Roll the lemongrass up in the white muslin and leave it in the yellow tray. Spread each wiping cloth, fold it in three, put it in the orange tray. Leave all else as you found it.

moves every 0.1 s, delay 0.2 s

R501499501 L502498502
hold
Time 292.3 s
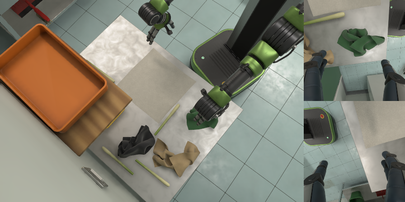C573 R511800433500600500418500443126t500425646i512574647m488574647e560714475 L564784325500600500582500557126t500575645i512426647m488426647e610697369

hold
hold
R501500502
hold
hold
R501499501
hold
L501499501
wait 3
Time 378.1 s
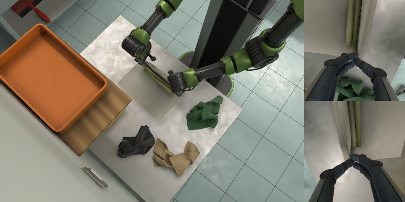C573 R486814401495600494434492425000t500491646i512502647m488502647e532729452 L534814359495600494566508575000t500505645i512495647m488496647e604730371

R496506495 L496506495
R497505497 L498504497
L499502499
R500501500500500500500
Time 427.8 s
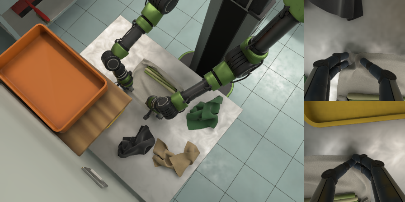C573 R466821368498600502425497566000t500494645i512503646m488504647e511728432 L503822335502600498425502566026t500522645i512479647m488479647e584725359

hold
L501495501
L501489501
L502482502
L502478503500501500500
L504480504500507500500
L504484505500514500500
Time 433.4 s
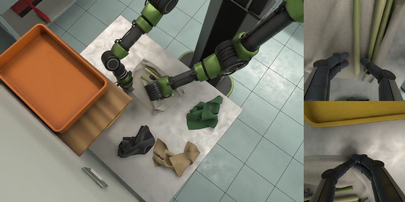C573 R466821368498600502425497566000t500494645i512503646m488504647e511728431 L516821361504600506563493578026t500522646i512479647m488479647e574723363

hold
hold
hold
hold
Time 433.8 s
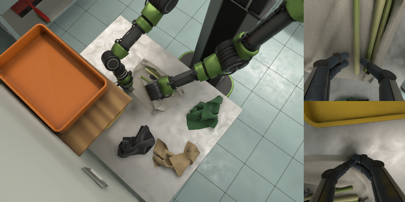C573 R466821368498600502425497566000t500494645i512503646m488504647e511727431 L516821362504600506563493578026t500522645i512479647m488479647e574723363

L502499501
hold
Lt500495500i500505500m500505500
L502500501
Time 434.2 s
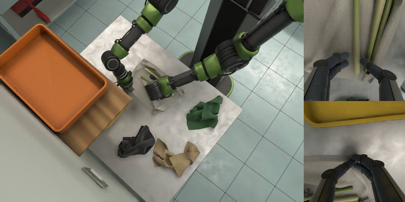C573 R466821368498600502425497566000t500494645i512503646m488504647e511727431 L516821362504600506563493578026t500522645i512479647m488479647e575723363

L502500502i500505500m500506500
L503500502t500495500i500505500m500506500
L503500502t500495500i500505500m500506500
L503501503t500495500i500505500m500506500
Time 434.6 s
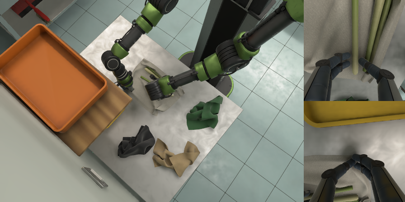C573 R466821368498600502425497566000t500494645i512503646m488504647e511727431 L516821362504600506563493578016t500517645i512484647m488485647e575723364

L503501503t500498499i500502499m500502499
Lt500495497i500504498m500505497
Lt500491496i500507497m500508496
Lt500489496i500508497m500509497
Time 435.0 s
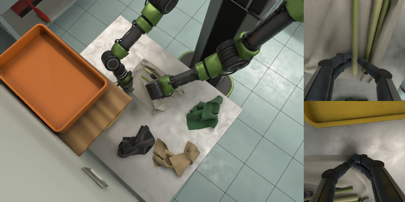C573 R466821368498600502425497566000t500494645i512503646m488504647e511727431 L517821363504600506563493578012t500516646i512486647m488487647e576723364

Lt500490496
Lm500509497
hold
hold
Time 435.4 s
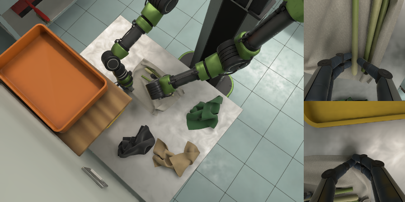C573 R466821368498600502425497566000t500494645i512503646m488504647e511727431 L517822363504600506563493578010t500514645i512486646m488487647e576723364

L501498500
L501496500
L501493500
L501490500500501500500
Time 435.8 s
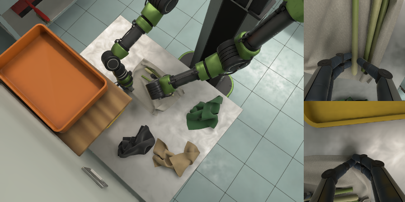C573 R466821368498600502425497566000t500494645i512503646m488504647e511727431 L517821363504600506563493578010t500514645i512486646m488487647e576723364

L502488502500503500500
L504488504500507500500
L505490507500508500500
L505493509500508500500
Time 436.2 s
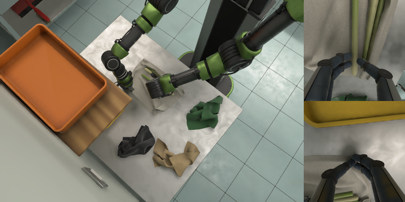C573 R466821368498600502425497566000t500494645i512503646m488504647e511727431 L517818363505600506565493576010t500514645i512486646m488487647e578724365

L506496510500506500500
L506498510
L506499510
L506500510
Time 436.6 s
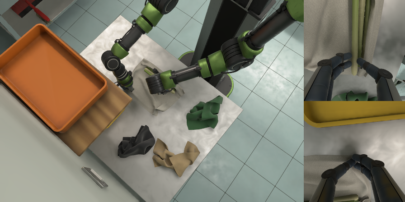C573 R466821368498600502425497566000t500494645i512503646m488504647e511727431 L519816366505600505571493570010t500514645i512486646m488487647e581725366

L506501509
L505502507
L503503505
L502504502
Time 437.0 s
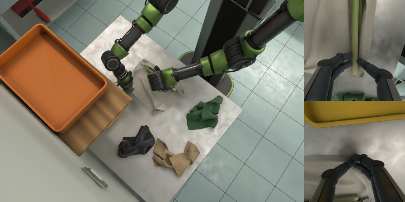C573 R466821368498600502425497566000t500494645i512503646m488504647e511727431 L520816369505600505571493570010t500514645i512486646m488487647e583726368

L501503501
L501502500
L501501500
hold
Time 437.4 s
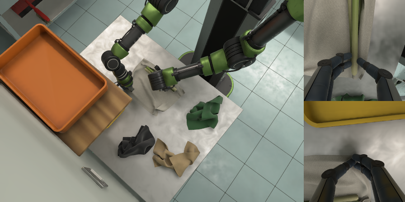C573 R466821368498600502425497566000t500494645i512503646m488504647e511727431 L521818370505600505571493570010t500514645i512486646m488487647e582726368

hold
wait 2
L501500501500502500500
L501500501500503500500
hold
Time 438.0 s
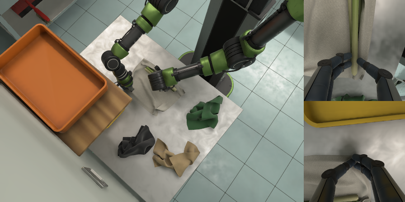C573 R466821368498600502425497566000t500494645i512503646m488504647e511727431 L521818370505600505571493570010t500514645i512486646m488487647e582726368

L501500500
hold
hold
hold
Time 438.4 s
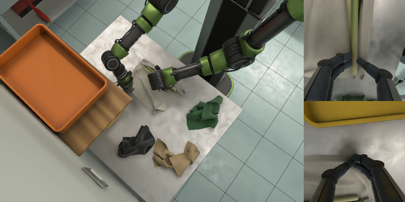C573 R466821368498600502425497566000t500494645i512503646m488504647e511727431 L521818370505600505573493568010t500514645i512486646m488487647e581725368

hold
hold
Lt500492497i500507498m500507497
L500499500t500498499i500502499m500502498
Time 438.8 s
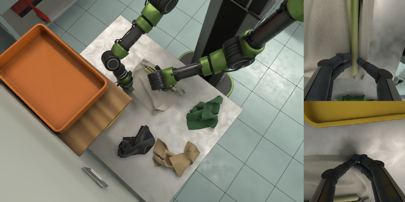C573 R466821368498600502425497566000t500494645i512503646m488504647e511727431 L521818370505600505573493568010t500514645i512486646m488487647e581725368

L500498499t500504501i500497500m500496500
Lt500505501i500496500m500494500
Lt500505501i500496500m500494500
Lm500497500
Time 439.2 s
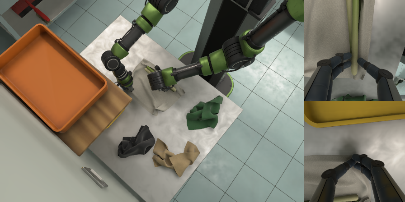C573 R466821368498600502425497566000t500494645i512503646m488504647e511727431 L520818369505600505573493568016t500517645i512484646m488484647e581725368

Lt500501500i500499500
hold
hold
hold
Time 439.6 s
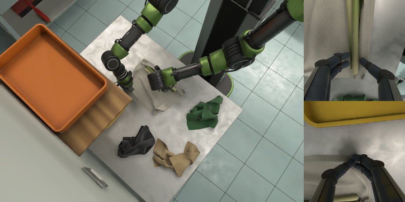C573 R466821368498600502425497566000t500494645i512503646m488504647e511727431 L520818369505600505573493568021t500520646i512481647m488481647e581725368

hold
L501497500
L501495500
L500493500
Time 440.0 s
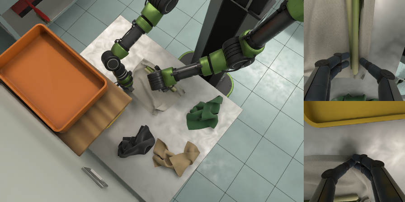C573 R466821368498600502425497566000t500494645i512503646m488504647e511727431 L520818369505600505573493568021t500520646i512481647m488481647e581725368

L500491500
L500490499
L501490499
L501493500
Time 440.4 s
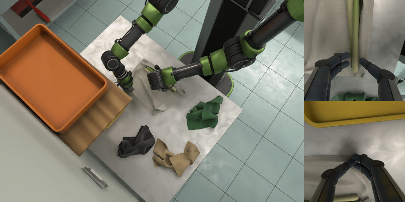C573 R466821368498600502425497566000t500494645i512503646m488504647e511727431 L520815369505600505573493568021t500520646i512481647m488481647e582726368

hold
hold
L501499500
hold
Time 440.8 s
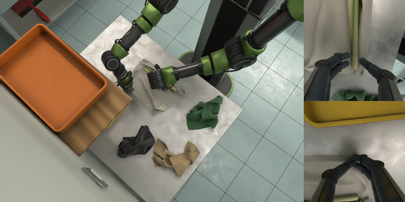C573 R466821368498600502425497566000t500494645i512503646m488504647e511727431 L520813369505600505573493568021t500520646i512481647m488481647e583726368

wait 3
L499497496499493501500t500507500i500494500m500494500
L498494491498485501500
L497492487498480501500t500505500
L496492486498478502500
L496493486498478502500
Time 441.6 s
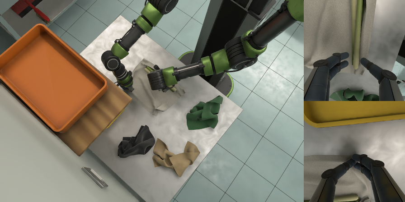C573 R466821368498600502425497566000t500494645i512503646m488504647e511727431 L519812367504600504565494575032t500525646i512477647m488477647e585726367

L496494486498478502500
L495495486498478502500
L495496486498478502500
L494496485498478502500
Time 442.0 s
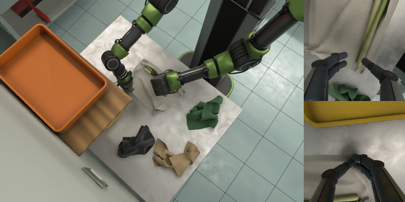C573 R466821368498600502425497566000t500494645i512503646m488504647e511727431 L517810362501600503543497590033t500526646i512475647m488475647e589727366

L494497485498477501500
L494497485498477501500
L494498485498478502500
L494499484498478502500
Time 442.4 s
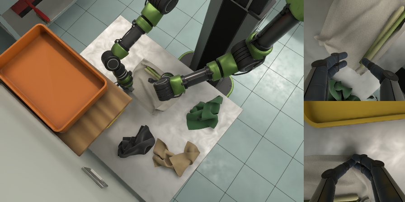C573 R466821368498600502425497566000t500494645i512503646m488504647e511727431 L515809357499600501518500598033t500526646i512475647m488475647e591728366

L494500484498478501500
L493500484499478500500
L493501484499478500500
L492502483500478500500
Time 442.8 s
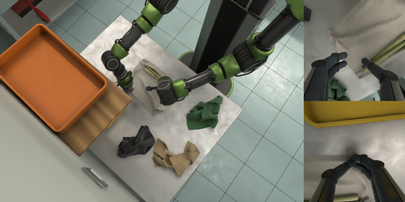C573 R466821368498600502425497566000t500494645i512503646m488504647e511727431 L512809351498600498491502600033t500526646i512475647m488475647e592728365

L493504483500478500500
L492505483500477500500
L492506483500477500500
L491507482500478500500
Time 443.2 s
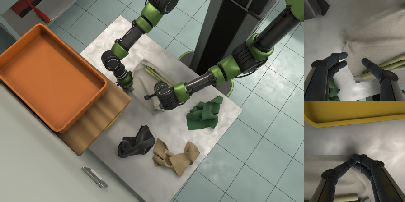C573 R466821368498600502425497566000t500494645i512503646m488504647e511727431 L509810345500600498465502594033t500526646i512475647m488475647e591728364

L492508482500478500500
L491509481499478500500
L491509482499478499500
L493507485500482500500
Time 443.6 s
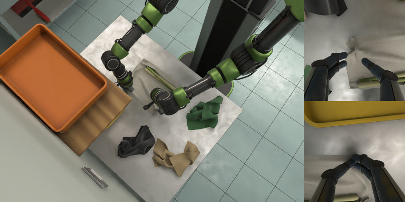C573 R466821368498600502425497566000t500494645i512503646m488504647e511727431 L506813339501600498441502581033t500526646i512475647m488475647e589727362

L495505489500487500500
L498503494
hold
hold
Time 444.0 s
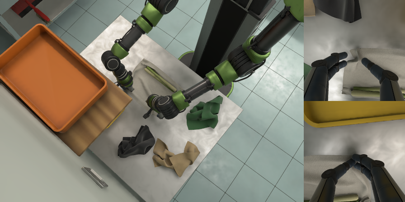C573 R466821368498600502425497566000t500494645i512503646m488504647e511727431 L503815334502600499426502567033t500526646i512475647m488475647e586726360

hold
hold
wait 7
L500502501
L500505500
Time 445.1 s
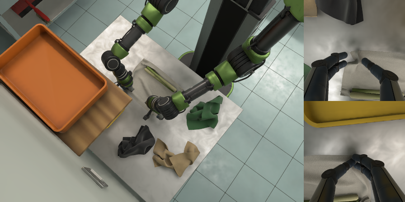C573 R466821368498600502425497566000t500494645i512503646m488504647e511727431 L503815333502600498425502566033t500526646i512475647m488475647e586726360

L499509500
L499512500500499500500
L499512500
L500511500
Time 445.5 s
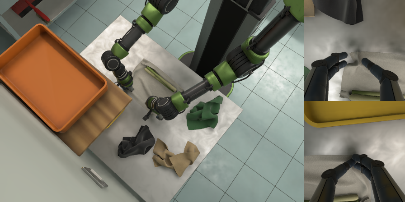C573 R466821368498600502425497566000t500494645i512503646m488504647e511727431 L503818333502600498425502566033t500526646i512475647m488475647e584725359

L500509500
L501507501
L501504501
L501503501
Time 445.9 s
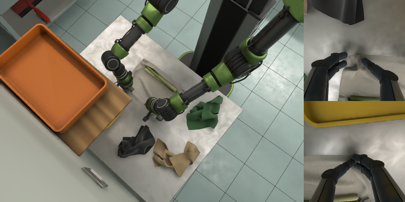C573 R466821368498600502425497566000t500494645i512503646m488504647e511727431 L502822333502600498425502566033t500526646i512475647m488475647e582725358

hold
Lt500501500
hold
hold
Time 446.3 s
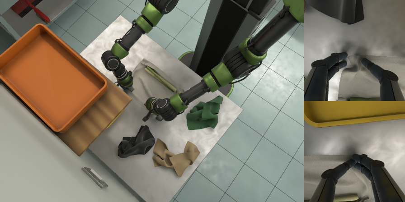C573 R466821368498600502425497566000t500494645i512503646m488504647e511727431 L502822333501600499425502566033t500525645i512475647m488475647e582724358

Lt500502501
Lt500501501i500501500m500501500
Lt500497501i500505500m500505500
L500501501t500496500
Lt500495500i500505500m500505500
L500501502t500495500i500505500m500505500
L500501502t500496500i500505500m500505500
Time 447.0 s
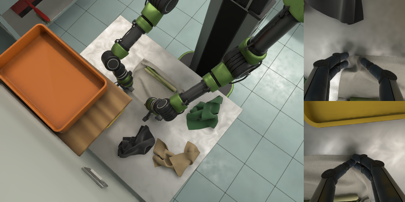C573 R466821368498600502425497566000t500494645i512503646m488504647e511727431 L502822333501600499425502566024t500521645i512480647m488480647e582724358

L500501502t500496500i500505500m500505500
L499501502t500496501i500505500m500505500
L499501502i500505500m500505500
L500501503t500496501i500505500m500505500
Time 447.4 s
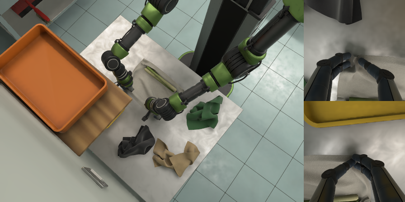C573 R466821368498600502425497566000t500494645i512503646m488504647e511727431 L501822334501600499425502566013t500516645i512486647m488485647e581724358

L500501502t500496500i500505500m500505500
L500501502t500495500i500505500m500505500
L500501502t500496500i500505500m500505500
Lt500496501i500506500m500505500
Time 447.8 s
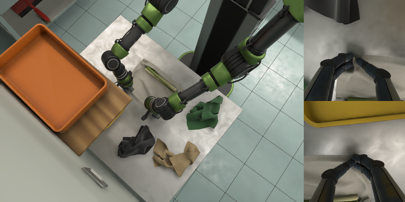C573 R466821368498600502425497566000t500494645i512503646m488504647e511727431 L500822335502600498425502566002t500510645i512491647m488491647e581724358

Lt500496501i500506500m500505500
Lt500495500i500506499m500506499
Lt500494497i500506497m500506497
Lt500484491i500514493m500514493
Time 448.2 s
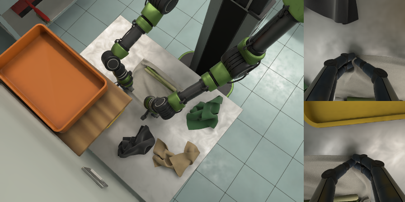C573 R466821368498600502425497566000t500494645i512503646m488504647e511727431 L500822335502600498425502566000t500507646i512495648m488494648e580724358

Lt500476486i500521489m500521489
Lt500474484i500522488m500522488
hold
Lm500522489
Lt500475485
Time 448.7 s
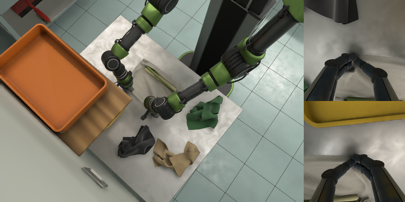C573 R466821368498600502425497566000t500494645i512503646m488504647e511727431 L500822335502600498425502566000t500506645i512497647m488495647e580724358

hold
hold
hold
hold
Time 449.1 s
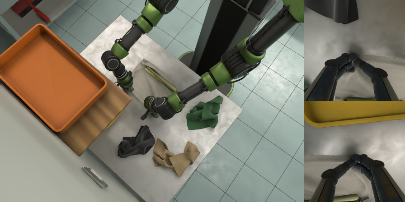C573 R466821368498600502425497566000t500494645i512503646m488504647e511727431 L500822335502600498425502566000t500506645i512497647m488495647e580724358

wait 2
R501498501 L502499501
R501495501 L502497501
R502491502 L503494501
R503487503 L503490501
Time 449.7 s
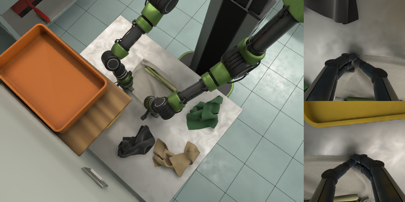C573 R466821368498600502425497566000t500494645i512503646m488504647e512728432 L500822335502600498425502566000t500506645i512497647m488495647e581724358

R506483505499500500500 L505486503
R509480508499500501500 L507484506499500501500
R511479510498500501500 L510482509
R512480511 L512482511498500501500
